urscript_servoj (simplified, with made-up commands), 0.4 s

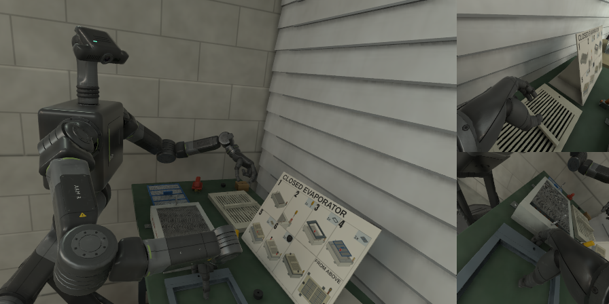R joints 43 59 -56 92 104 -76 -84, 379 -276 15, 0 0 -100, -24 97 0, 86, tips 15 -4 125, 24 97 126, 6 97 125, -10 40 66, -22 39 59. L joints 44 35 -23 78 76 -68 14, 580 207 147, -11 -63 -77, -98 18 0, 38, tips 15 -20 124, 24 -73 125, 6 -73 125, -10 -40 66, -22 -39 60. Torso joints 363. Base. Camera 314 -958 609, 15 95 -27, 99 -12 10
right: servoj([0.7510, 1.0282, -0.9782, 1.6067, 1.8191, -1.3247, -1.4605])
right: rq_move(27)
right: set_thumb([0.015, -0.004, 0.125])
right: set_index([0.024, 0.097, 0.126])
right: set_middle([0.006, 0.097, 0.125])
right: set_ring([-0.010, 0.040, 0.066])
right: set_little([-0.022, 0.039, 0.059])
left: servoj([0.7674, 0.6095, -0.3996, 1.3531, 1.3288, -1.1889, 0.2526])
left: rq_move(154)
left: set_thumb([0.015, -0.020, 0.124])
left: set_index([0.024, -0.073, 0.125])
left: set_middle([0.006, -0.073, 0.125])
left: set_ring([-0.010, -0.040, 0.066])
left: set_little([-0.022, -0.039, 0.060])
set_torso([0.363])
set_base([0.000, 0.000, 0.0000])

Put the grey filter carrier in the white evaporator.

right: servoj([0.7541, 1.0273, -0.9779, 1.6129, 1.8165, -1.3257, -1.4511])
right: rq_move(47)
right: set_thumb([0.015, 0.000, 0.124])
right: set_index([0.024, 0.094, 0.126])
right: set_middle([0.006, 0.092, 0.125])
right: set_little([-0.021, 0.039, 0.059])
left: servoj([0.7681, 0.6089, -0.4000, 1.3513, 1.3288, -1.1891, 0.2518])
left: set_index([0.024, -0.074, 0.125])
left: set_middle([0.006, -0.074, 0.125])
left: set_little([-0.021, -0.039, 0.059])
set_base([0.000, 0.000, 0.0001])
